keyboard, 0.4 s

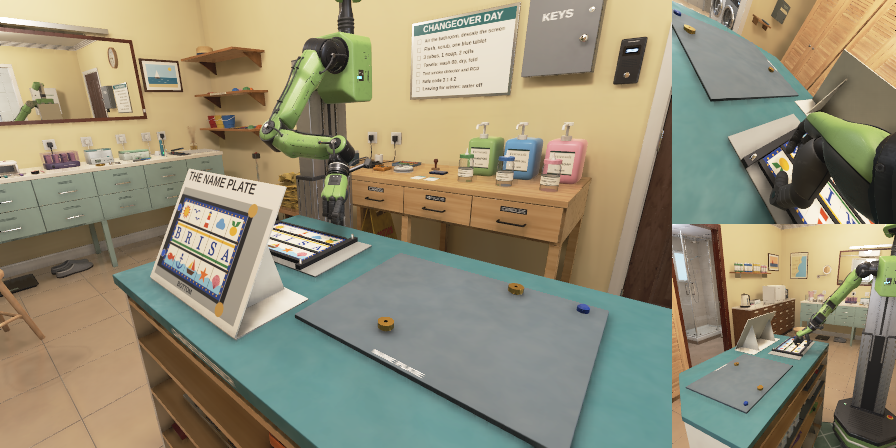R -3 310 932, -3 100 -5, -22 -5 -97, 18, tips 17 24 106, 17 70 108, 7 44 74, -10 40 66. Base. Camera 367, -1 32 95, 100 3 0

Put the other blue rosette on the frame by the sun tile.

B 66 0 -0.1
